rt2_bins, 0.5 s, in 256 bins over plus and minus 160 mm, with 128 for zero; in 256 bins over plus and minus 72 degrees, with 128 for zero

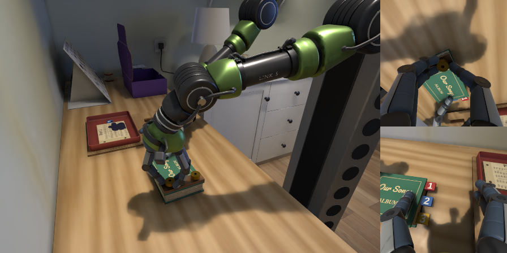R 549 42 52, 75 35 -56, 48 -87 9, 120, tips 0 -69 145, 12 68 147, -12 68 147. L 521 227 62, -7 2 -100, 97 -24 -7, 19, tips 0 19 146, 12 -17 147, -12 -16 147. Base. Camera 543 636 423, -15 -87 -47, -99 16 2

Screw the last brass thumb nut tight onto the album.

0 128 128 128 128 128 128 43 128 128 128 128 128 128 128 128 128 126 127 128 128 128 32 255 128 117 123 128 137 125 128 135 125 128 128 128
